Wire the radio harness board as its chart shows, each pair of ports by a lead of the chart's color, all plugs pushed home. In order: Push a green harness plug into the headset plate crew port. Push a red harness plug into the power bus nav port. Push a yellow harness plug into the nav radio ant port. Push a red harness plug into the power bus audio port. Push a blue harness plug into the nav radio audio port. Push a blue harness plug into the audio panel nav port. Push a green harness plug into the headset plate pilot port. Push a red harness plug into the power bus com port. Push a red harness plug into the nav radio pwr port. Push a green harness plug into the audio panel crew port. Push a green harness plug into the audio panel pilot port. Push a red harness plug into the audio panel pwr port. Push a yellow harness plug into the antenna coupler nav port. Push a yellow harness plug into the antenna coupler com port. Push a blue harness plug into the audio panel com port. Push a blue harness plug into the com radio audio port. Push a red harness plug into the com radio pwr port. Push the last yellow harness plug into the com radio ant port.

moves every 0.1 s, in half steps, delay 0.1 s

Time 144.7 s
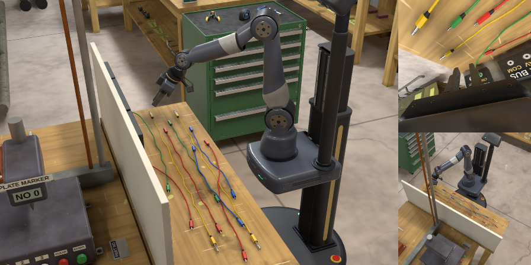C532 R451739688442582502497500400024e559652669

R491518471501538498500
R471514463500540500500
R446508456500538500500
R426504453500536500500
R418510451500534500500
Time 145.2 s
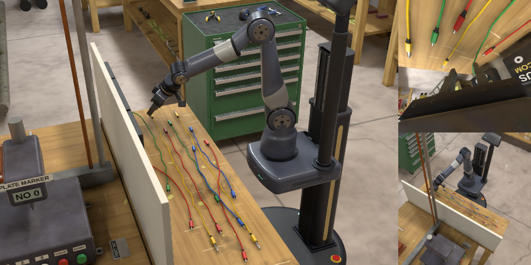C532 R447744679448582524459501409041e551654665

R423520454499530502500
R442526468499522502500
R464524480498516501500
R482516489
R495506497500502500500
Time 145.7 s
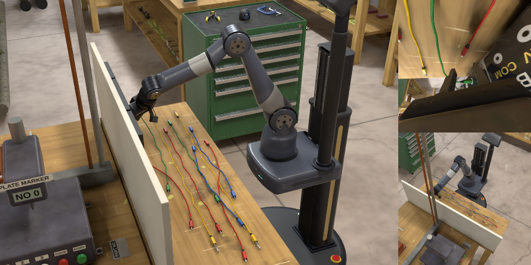C532 R429750668455582536438500422041e531663659

hold
hold
hold
hold
R504514499499502502500
R507528498
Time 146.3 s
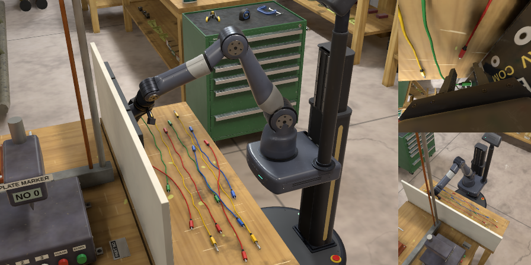C532 R428751668456582536437500423041e529664658

R507540498
R504542499
R502534501
R502520501
R502510501
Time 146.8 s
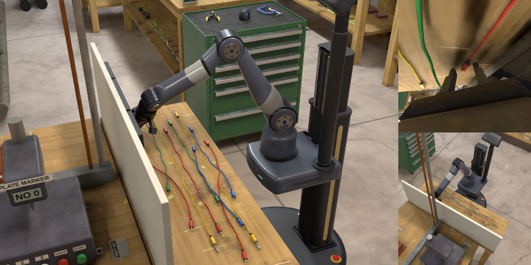C532 R429760667455582537436500423041e526666657

hold
R501504502
R501504502498502499496
hold
R500504500500500500462
hold
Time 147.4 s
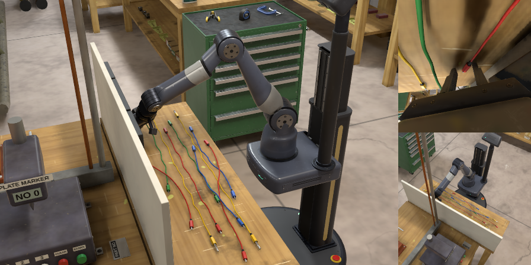C532 R430761667456582537435500424037e526666657

hold
R500504500
hold
hold
hold
